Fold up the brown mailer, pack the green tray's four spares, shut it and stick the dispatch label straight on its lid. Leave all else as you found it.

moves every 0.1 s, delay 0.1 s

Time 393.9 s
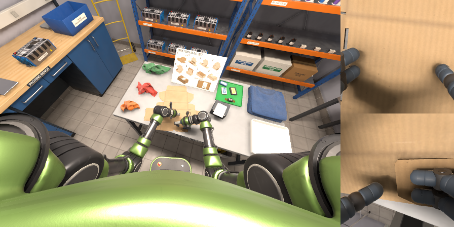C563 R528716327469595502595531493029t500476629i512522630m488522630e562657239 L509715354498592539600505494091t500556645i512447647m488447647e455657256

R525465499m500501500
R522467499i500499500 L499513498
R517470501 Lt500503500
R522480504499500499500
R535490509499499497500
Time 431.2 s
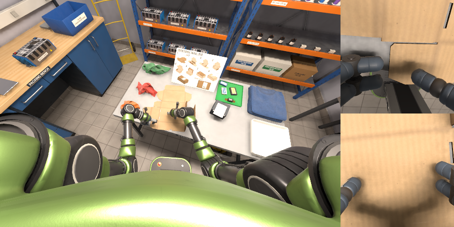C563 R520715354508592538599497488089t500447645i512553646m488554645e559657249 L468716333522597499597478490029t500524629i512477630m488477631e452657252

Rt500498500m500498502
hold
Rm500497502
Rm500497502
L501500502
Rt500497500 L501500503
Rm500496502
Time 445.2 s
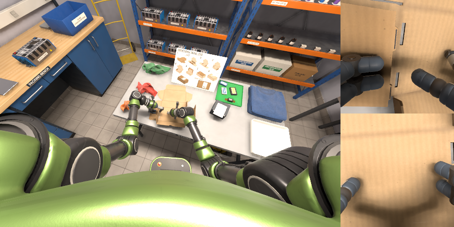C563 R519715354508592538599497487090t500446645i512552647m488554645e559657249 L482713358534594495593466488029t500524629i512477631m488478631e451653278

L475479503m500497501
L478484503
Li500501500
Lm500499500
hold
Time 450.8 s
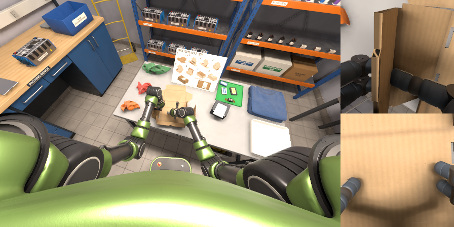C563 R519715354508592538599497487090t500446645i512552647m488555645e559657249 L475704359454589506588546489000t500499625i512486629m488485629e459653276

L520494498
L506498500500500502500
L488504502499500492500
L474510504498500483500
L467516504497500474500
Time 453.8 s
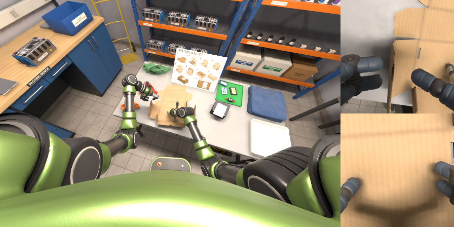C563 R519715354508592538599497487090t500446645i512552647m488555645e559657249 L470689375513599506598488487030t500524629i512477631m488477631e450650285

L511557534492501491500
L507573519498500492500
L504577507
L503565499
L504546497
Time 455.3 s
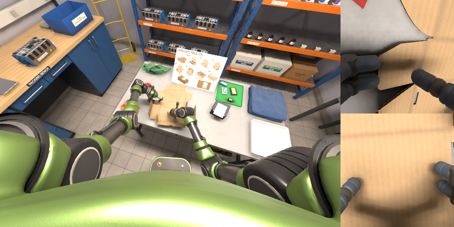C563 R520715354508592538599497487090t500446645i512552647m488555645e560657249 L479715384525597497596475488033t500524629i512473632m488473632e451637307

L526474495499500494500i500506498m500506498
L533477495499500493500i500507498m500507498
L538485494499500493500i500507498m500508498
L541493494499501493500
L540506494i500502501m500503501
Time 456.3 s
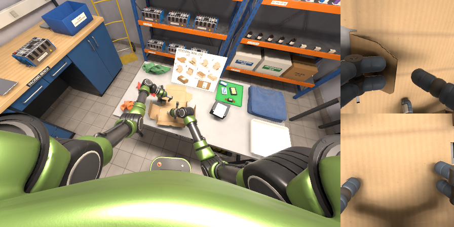C563 R519715354508592538599497487090t500446645i512552647m488555645e559657249 L500711381534594495593466488027t500524629i512479631m488480630e457639304

L507522498m500496501
L503512499i500499500
L498493500500500499500
L493479500500500497500m500496501
L483469502
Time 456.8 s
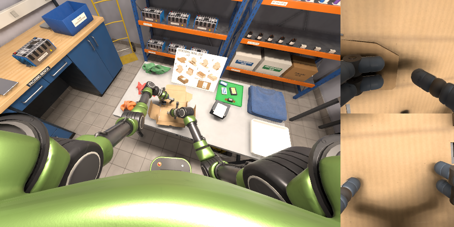C563 R519715354508592538599497487090t500446645i512552647m488555645e559657249 L503716381532595496594468488029t500524629i512478631m488478631e459638306

L475465503
L478466502
L486469504502500500500m500501500
L498479517516500500500
L505493532530499500500m500502500
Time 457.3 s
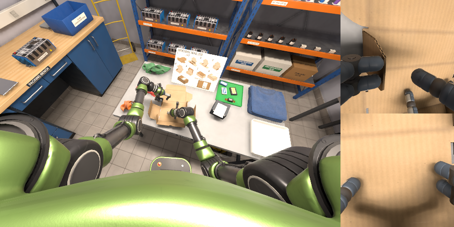C563 R519715354508592538599497487090t500446645i512552647m488555645e559657249 L496703382534594497593466487030t500524629i512477631m488475631e455641302

L507519539535499500500
L506540536530499500500
L502540522520500500500
L500526507
L498503493
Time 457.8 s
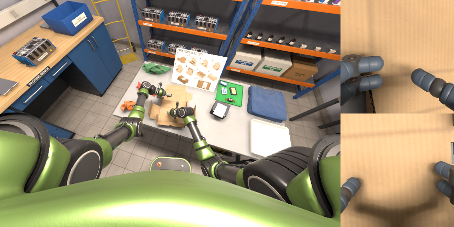C563 R519715354508592538599497487090t500446645i512552647m488555645e559657249 L498711395534589531593472477030t500524629i512477631m488477631e456642299

L498486484
L497475477503499500500
L497472470504499500500m500500499
L497476463507500500500m500501499
L497481458509500499500m500502498
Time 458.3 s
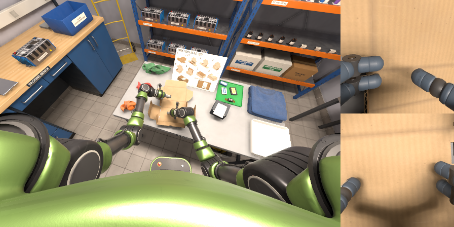C563 R519715353508592537599497488090t500446645i512552647m488555645e559657249 L497705389534587536593473475030t500524629i512477631m488475632e455648290

L497489456512500498500
L497496455513499498500
L497503459514499498500
L498507464512499498500
L499508475509500498500
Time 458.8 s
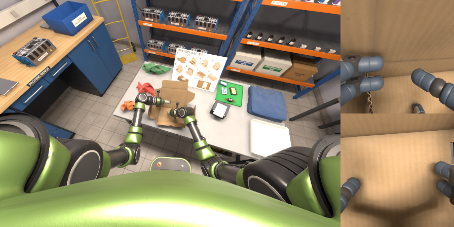C563 R519715354508592538599497488090t500446645i512552647m488555645e559657250 L495700375535579550593477471028t500524629i512478631m488479629e453655268

Lm500498502
L500507494
Li500499500m500497503
hold
Li500498501m500496503
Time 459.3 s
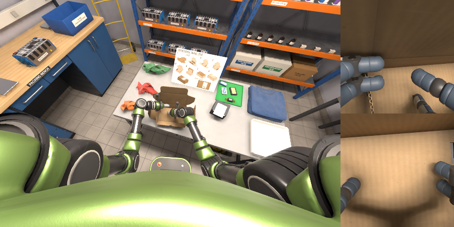C563 R519715354508592538599497488090t500446645i512552647m488555645e559657250 L495701370536575555593478469028t500524629i512478630m488479629e453657259

hold
R502510497 Lm500495504
R502495495
R502477493 Li500498501m500495504
R504456487 Lm500494504
R506440484t500499500i500501500m500500501 Lm500493504
R506451484t500499500 Li500498501
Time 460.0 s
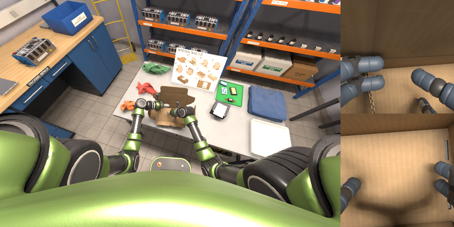C563 R520710352508593537599496488088t500446646i512552647m488552646e560657247 L495700369536575555593478469028t500524629i512477631m488480630e452657258

R504470489 Lm500492504
Lm500492504
hold
hold
Lm500492504
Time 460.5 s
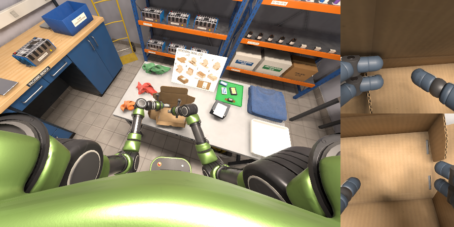C563 R521698348508593537599496488090t500446646i512552647m488553647e561657244 L495700370536575555593478469029t500524629i512477631m488478630e452657259

Li500499500
Lm500492505
R500500500
R500501501
Li500501500
Lm500492504
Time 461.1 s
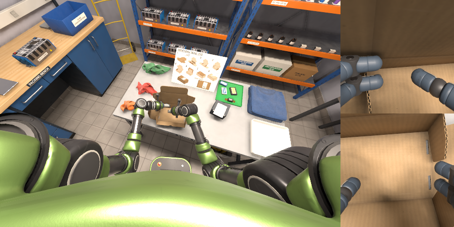C563 R521698348508593537599496488090t500446646i512552647m488553647e561657245 L495700370536575555593478470030t500524629i512476631m488478631e452657259

hold
hold
R502489494500501501500t500508500i500493500m500493500
R504480489499501501500t500512497i500489496m500489497 Lm500491504
R508476484498502501500t500511495i500489495m500489495 Lm500491505
R511479482497502501500t500513487i500488487m500488488
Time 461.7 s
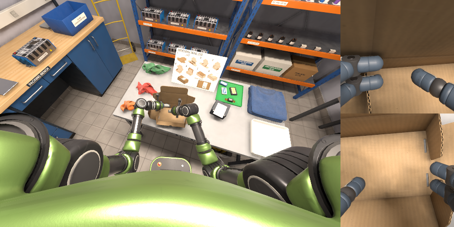C563 R522695347508593536599497487073t500454644i512544645m488545646e561657244 L495700370536575555593478470029t500524629i512477631m488478630e452657258

R513490482496501501500t500512486i500488486m500488486
R514499482495500502500t500512489i500489489m500489489
R513506483495498505500t500511495i500490495m500489494
R511508483496496509500t500501500i500501500m500500499
R508506485498495514500t500509496i500493498m500493498
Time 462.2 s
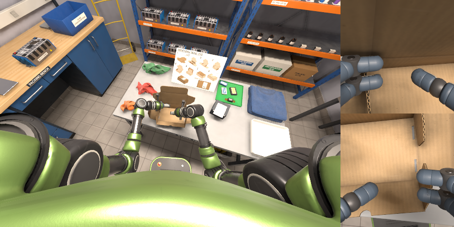C563 R527692340505595531599499487038t500472630i512527631m488527631e562657239 L495700370536575555593478470030t500524629i512477631m488477631e452657259

R506502486499494517500t500502499i500499500m500499500
R504497489501495518500t500510495i500492497m500492497
R503494491502496518500t500500501i500498500m500498500
R503494494502497515500t500504499i500496499m500496499
R503496495501497511500t500497502i500501501m500501501 Lm500491504
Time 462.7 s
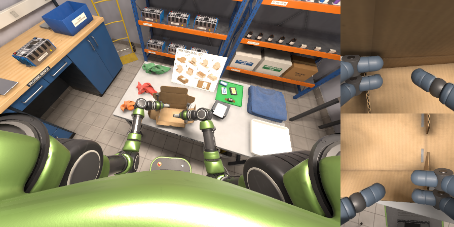C563 R528692335482593531598521494027t500478627i512523629m488523629e563657233 L495700370536575555593478470030t500524629i512477631m488477631e452657259

R502500498498498507500t500498502
R501504500494499504500i500501501m500501501
R500508504490500502500 Lm500492504
R500511506488500501500
R500517505490500501500
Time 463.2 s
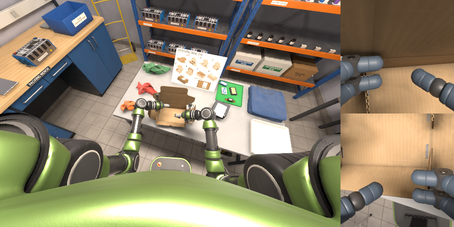C563 R528693335473593525596529494030t500476630i512523630m488523630e562657233 L495700370536575555593479470030t500524629i512477631m488476631e452657259

R500521504
R500521501
R500518501 Lm500493504
R500512505
R501507510
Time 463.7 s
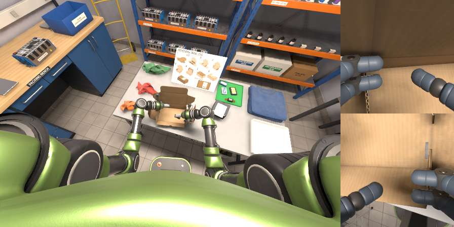C563 R529699336473594519595529492029t500476630i512523630m488521629e562657238 L495700370535576555593479470030t500524629i512477631m488476631e452657259

R501506517m500503503
R502506522502500500500m500505504
R503508524505500500500m500507505 Lm500494503
R503510524508500499500m500508506
R503512523510500499500m500509506
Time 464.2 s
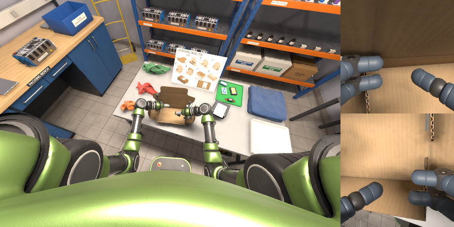C563 R529700343474594521596528493028t500476630i512523630m488518627e562657243 L495700370536575555593478470030t500524629i512477631m488477631e452657259

R502513521511500499500m500509506
R503514518m500509506
R503513514505500501500m500509506
R503511512503500504500m500509505
R502509510502499507500
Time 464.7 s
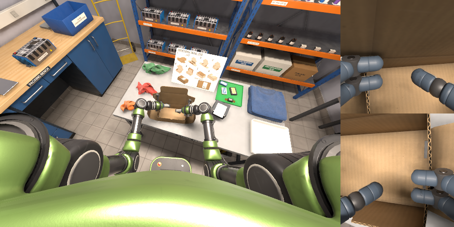C563 R531703351475592531596527496030t500476630i512523630m488522631e562657247 L495700370536575555593478470030t500524629i512477631m488477630e452657259

R498508508502498510500 Lm500493504
R494506505501497511500
R490505503501497509500m500507503
R489505501
hold
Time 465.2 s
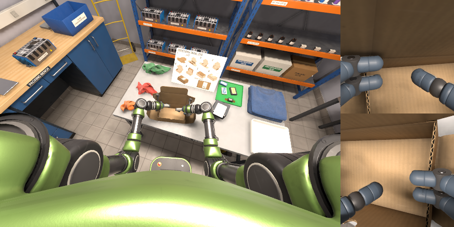C563 R529704354465588532593537500030t500476630i512521629m488524632e562657250 L495700370536575555593478470030t500524629i512477631m488477630e452657259

Ri500503502m500505502
R497505499
Ri500504503 Lm500494505
Rm500504501
Rm500503501
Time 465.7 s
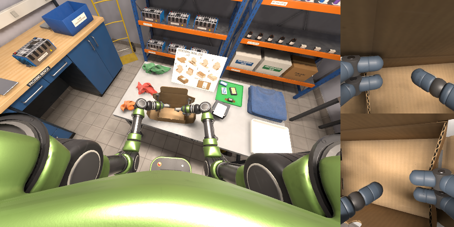C563 R527704354464588532593538500030t500476630i512521630m488525632e562657250 L495700370536575555593478470030t500524629i512477631m488477631e452657259

Lm500493504
Ri500505503m500502501
Rm500501501
Rm500501500 L501502500m500492504
L500495499
Ri500506503m500501500 L498482498
